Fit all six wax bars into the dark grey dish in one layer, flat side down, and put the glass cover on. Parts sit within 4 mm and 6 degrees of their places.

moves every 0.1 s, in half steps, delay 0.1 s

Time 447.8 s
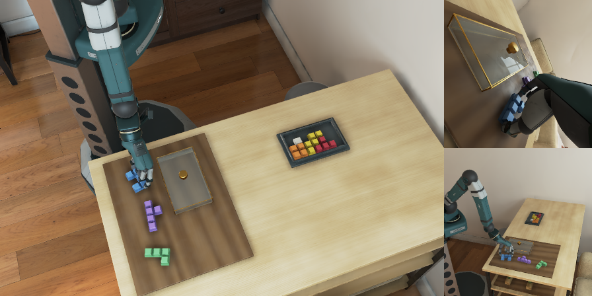C559 R433833433473594481557500418042t515508624i515585625m507543568e424697487

R500504512471462531500
R500506510467464531500
R498506508467470527500
R498506508469478523500
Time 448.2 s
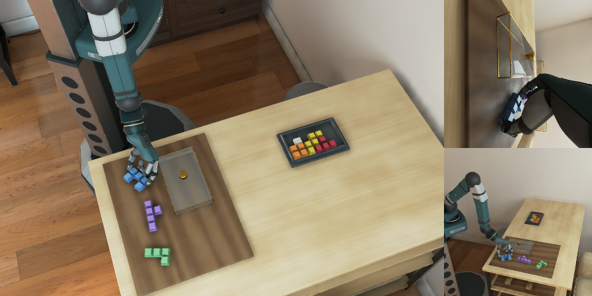C559 R433833434462579451579500438042t515508624i515585625m507543568e427702483

R498506506472484517500
R498502504480488512500
R498488502488494508500
R502468500
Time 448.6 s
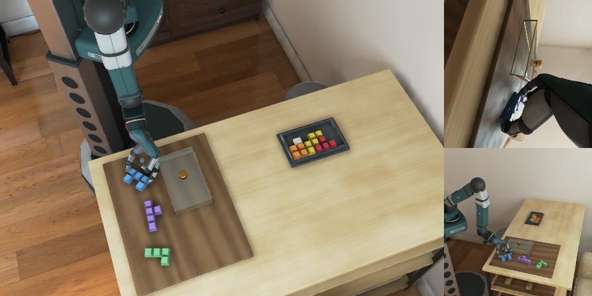C559 R433833435460561431587501450042t515508624i515585625m507543568e429709477

R514446498500498500500
R530434495502494500500
R564442493502486500500
R596460492502478498500
